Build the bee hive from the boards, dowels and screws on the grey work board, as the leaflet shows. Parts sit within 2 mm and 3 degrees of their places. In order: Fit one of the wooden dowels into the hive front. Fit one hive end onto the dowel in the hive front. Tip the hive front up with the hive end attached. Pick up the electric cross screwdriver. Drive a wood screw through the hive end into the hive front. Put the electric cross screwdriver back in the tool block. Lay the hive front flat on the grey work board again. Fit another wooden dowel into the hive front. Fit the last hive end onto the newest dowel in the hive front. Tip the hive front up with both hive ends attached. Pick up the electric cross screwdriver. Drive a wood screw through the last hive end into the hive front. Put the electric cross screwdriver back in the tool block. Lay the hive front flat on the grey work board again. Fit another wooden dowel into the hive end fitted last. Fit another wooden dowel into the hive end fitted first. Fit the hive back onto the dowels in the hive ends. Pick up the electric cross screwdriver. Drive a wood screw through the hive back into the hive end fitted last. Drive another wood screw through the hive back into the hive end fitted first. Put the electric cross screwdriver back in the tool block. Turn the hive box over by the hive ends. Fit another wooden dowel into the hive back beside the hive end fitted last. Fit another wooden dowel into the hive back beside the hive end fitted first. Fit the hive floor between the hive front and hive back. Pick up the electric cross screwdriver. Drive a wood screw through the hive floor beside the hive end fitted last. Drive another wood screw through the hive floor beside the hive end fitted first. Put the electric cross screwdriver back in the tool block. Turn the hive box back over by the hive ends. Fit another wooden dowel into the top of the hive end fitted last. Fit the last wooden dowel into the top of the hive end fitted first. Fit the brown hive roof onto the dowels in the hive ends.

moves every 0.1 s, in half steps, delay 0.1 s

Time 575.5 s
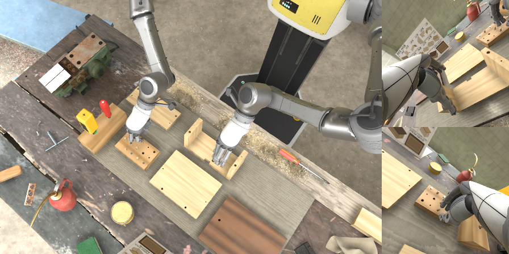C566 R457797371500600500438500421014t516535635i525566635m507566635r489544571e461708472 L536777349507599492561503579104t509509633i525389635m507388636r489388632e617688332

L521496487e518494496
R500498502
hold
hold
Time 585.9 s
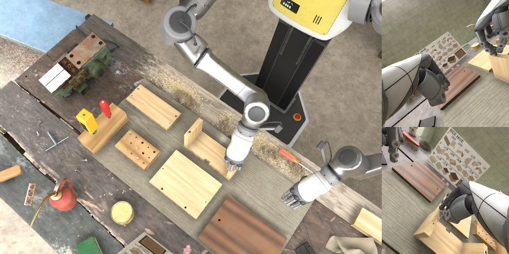C566 R541779338500600500453500412000t517543634i526559636m507558635r489544567e491707423 L578775308468594488576533556000t523452587i518448635m506453580r489457572e689693339

Rt500499500i500501500
hold
Rt500499500i500501500
Rt500499500i500501500
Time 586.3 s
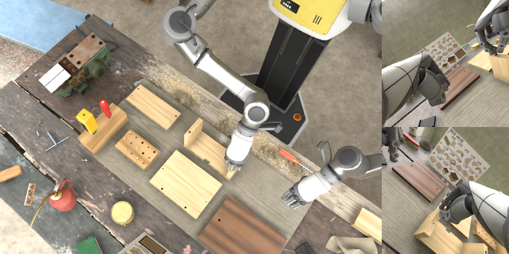C566 R541779338500600500453500412001t517542634i526560636m507558635r489544567e491707423 L578775308468594488576533556000t523452587i518448635m506453580r489457572e689693339

Rt500499500
Rt500498500i500501500
Rt500498501i499501500m500504501r500500504 L499498504
R501482504t499495501i499504500m500509501 L471494526
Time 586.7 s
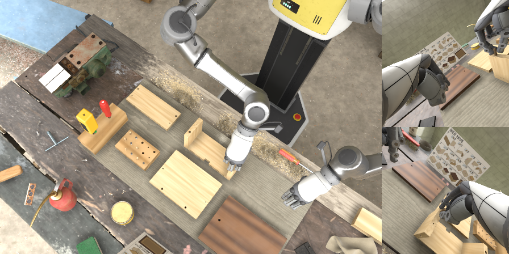C566 R541779338500600500453500412003t517540634i526561636m507558635r489544567e491707423 L578775308468594488576533556000t523452587i518448635m506453580r489457572e689693338

R499464504m500510501 L438488552
R483454506i500503500m500508500e488466504 L418484567e427496467
R463454509500502500500m500501500 L414484570e415500469
R437476514500504500500m500498500 L416484569e414506473
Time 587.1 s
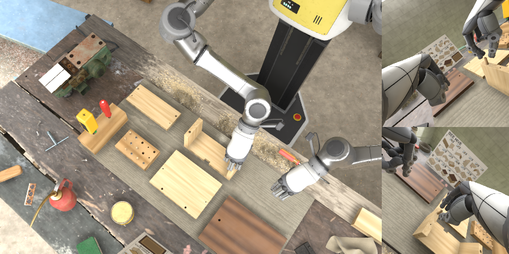C566 R540773339500600500453500412014t516536635i526565636m507568636r489544571e489703424 L568773317468594488576533556000t523452587i518448635m506453580r489457572e680693334

R414504517500506500500 L418484569e412512477
R400522521500506500500 L418486569e411512481
R396524522500506500500 L420488567e407514486
R396524522500506500500 L442506550e424518492
